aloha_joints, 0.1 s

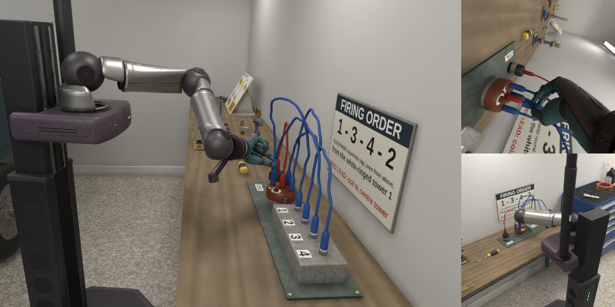R joints -31 96 -69 100 -19 -113 -13, 622 18 965, 89 19 -42, -19 98 5, 9, tips 15 35 124, 24 59 125, 6 60 125, -10 43 56, -22 42 51. Torso joints 798. Base. Camera 525 -989 1329, -3 95 -32, 100 5 5
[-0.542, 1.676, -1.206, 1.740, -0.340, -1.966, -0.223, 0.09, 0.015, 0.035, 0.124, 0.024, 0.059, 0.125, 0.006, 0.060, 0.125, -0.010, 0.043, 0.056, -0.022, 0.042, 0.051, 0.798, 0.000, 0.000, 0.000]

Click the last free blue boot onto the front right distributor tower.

[-0.515, 1.728, -1.189, 1.662, -0.294, -1.946, -0.305, 0.00, 0.017, 0.055, 0.117, 0.022, 0.049, 0.122, 0.006, 0.048, 0.120, -0.011, 0.042, 0.056, -0.021, 0.041, 0.051, 0.798, 0.000, 0.000, 0.000]
